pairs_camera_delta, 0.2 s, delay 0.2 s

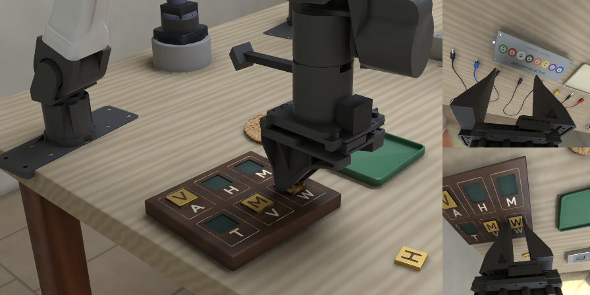R 74 32 706, 5 89 45, 74 -33 58, 24. L 426 -269 1044, 2 89 46, 58 -39 72, 75. Camera 390, -3 -88 -47

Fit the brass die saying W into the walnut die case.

R: position x=+0 y=-1 z=+0 rotation rx=-0.1 ry=-0.4 rz=+0.3 grip=+15
